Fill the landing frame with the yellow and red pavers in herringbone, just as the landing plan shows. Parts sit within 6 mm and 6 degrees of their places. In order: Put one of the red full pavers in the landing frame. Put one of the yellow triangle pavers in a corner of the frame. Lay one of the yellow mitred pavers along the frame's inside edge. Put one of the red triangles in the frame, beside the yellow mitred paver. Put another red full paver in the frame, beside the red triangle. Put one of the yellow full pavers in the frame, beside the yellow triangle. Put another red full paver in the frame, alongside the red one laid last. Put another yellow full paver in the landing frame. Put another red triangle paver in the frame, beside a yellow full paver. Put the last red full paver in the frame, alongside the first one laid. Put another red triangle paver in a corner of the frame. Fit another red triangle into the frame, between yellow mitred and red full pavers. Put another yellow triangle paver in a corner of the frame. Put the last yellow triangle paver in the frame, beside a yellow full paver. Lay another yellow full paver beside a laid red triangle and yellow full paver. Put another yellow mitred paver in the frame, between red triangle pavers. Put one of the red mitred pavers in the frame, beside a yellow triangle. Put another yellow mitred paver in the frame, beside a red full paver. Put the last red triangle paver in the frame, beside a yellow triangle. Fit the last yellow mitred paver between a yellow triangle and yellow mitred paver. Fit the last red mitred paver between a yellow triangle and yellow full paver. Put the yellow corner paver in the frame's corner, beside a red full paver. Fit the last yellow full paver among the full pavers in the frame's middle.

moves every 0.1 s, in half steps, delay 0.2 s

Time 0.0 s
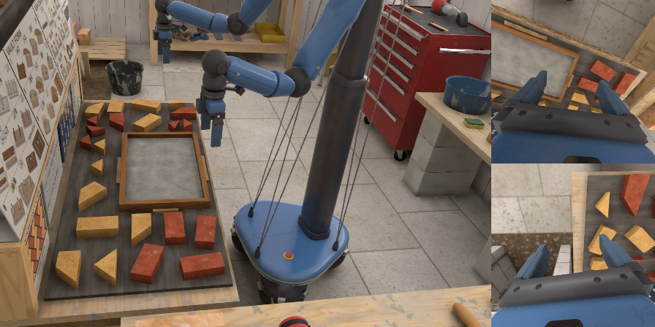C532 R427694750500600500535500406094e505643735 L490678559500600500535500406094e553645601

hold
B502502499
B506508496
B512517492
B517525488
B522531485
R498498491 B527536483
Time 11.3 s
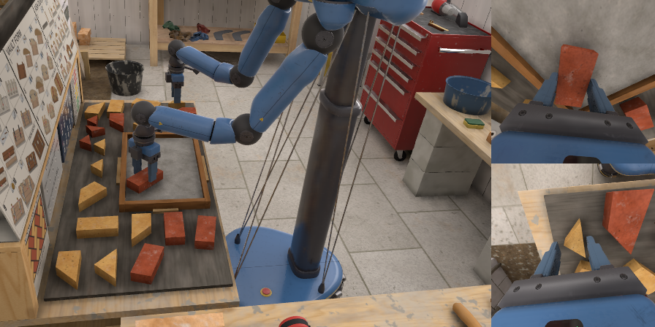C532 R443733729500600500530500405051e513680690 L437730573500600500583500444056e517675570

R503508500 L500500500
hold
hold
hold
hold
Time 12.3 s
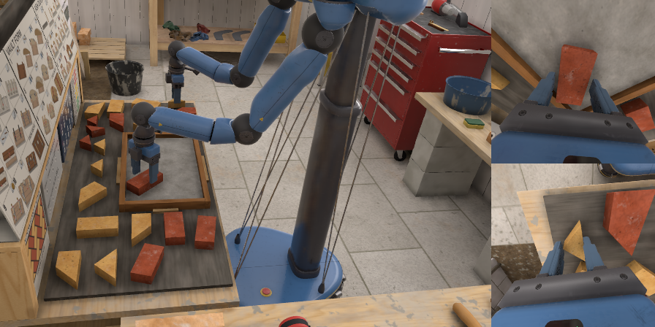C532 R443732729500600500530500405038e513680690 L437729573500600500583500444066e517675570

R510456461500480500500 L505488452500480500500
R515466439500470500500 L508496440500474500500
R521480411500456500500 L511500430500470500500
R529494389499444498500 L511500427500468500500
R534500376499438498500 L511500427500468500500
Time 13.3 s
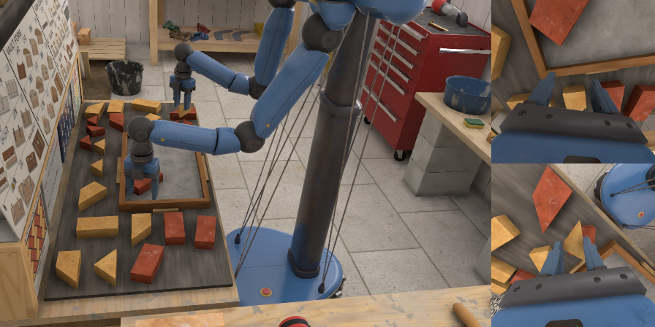C532 R455720683500600501590500457038e530685676 L442726541500600501599500490066e519675560

R530500381497440500500 L509502434500472500500
R525502398497448500500 L506508444499476498500
R520506425497462500500 L504512461499484498500
R511510453497476500500 L504512476498490501500
R505508478500488500500 L503506488498494501500
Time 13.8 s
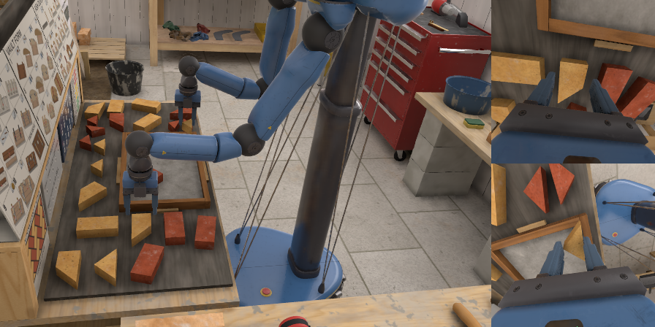C532 R464720651500600500599500512038e537686674 L444727523500600501599499516066e518674553

hold
R500500500
hold
L500502500
R499502498 L500506500
R499510498497500500500 L500510500
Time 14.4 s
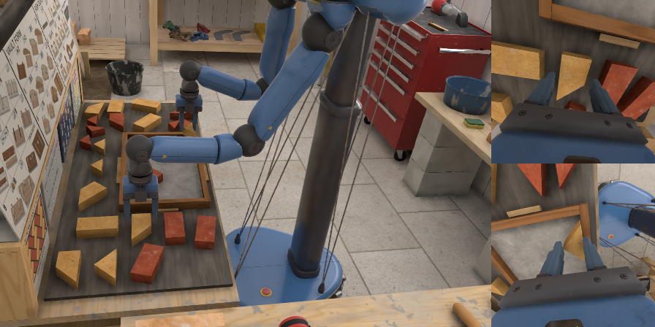C532 R465722647500600500598500519038e537686673 L444729521500600500598500519066e518673551

R499524498 L501512502
R500538500 L501512502
R504536502 L500512500
R505528503 L498512501
R503518503 L500512500
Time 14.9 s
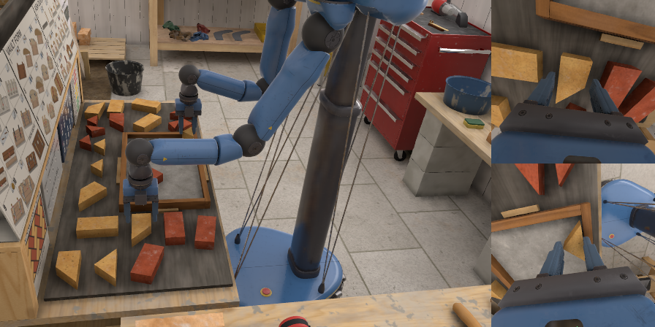C532 R464727647500600499598500519038e538686674 L444732521500600500598500519066e518673551

R500508500501500502511 L500514500500500500472
L500510500
hold
hold
hold
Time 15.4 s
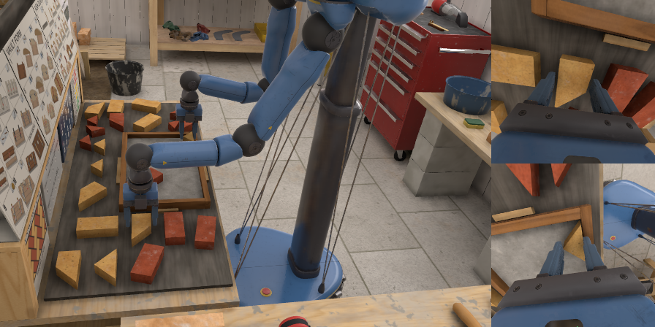C532 R465731647499600500598501519038e539686674 L444735521500600500598500519066e518673551

hold
hold
hold
hold
hold
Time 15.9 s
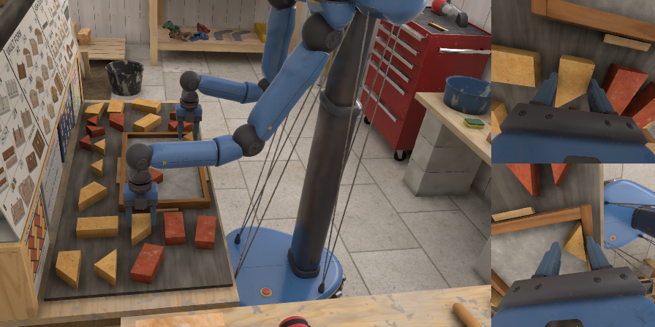C532 R465732647499600500598501519049e540686674 L444735521500600500598500519056e518673551

R501498502 L500496500
R501486502 L500478500
R500474500500502500500 L500456500500502500500
R495472507 L499446506500506500500
R493478516500504500500 L497444512500512500500
R486488524500508500500 L494452528500526500500
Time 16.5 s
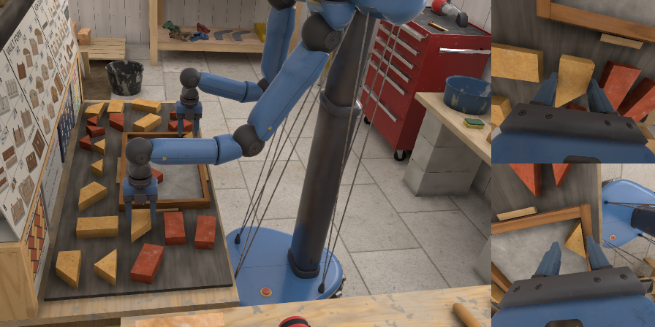C532 R465728647499600500598501519049e539686674 L444729521500600500598500518056e518673551

R481496531500510500500 L489464544500542500500
R479500535500512500500 L484480564500560500500
R479500535500512500500 L480492577500576500500
R478500536500512500500 L479498589500586500500
R479498538500512500500 L479498592500590500500
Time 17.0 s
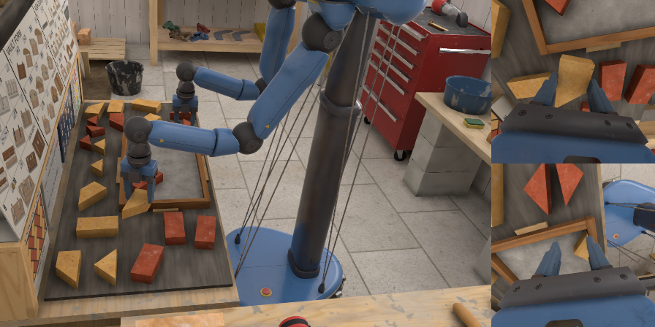C532 R460726655500600499600501510049e536686674 L441720533500600500597500478056e517673555

R479498538500510500500 L477498593500590500500
R478500536502510499500 L477498593500592500500
R478500536503512500500 L478498594500592500500
R479498535501512502500 L478496594502590499500
R480500536500512500500 L477496593502590499500
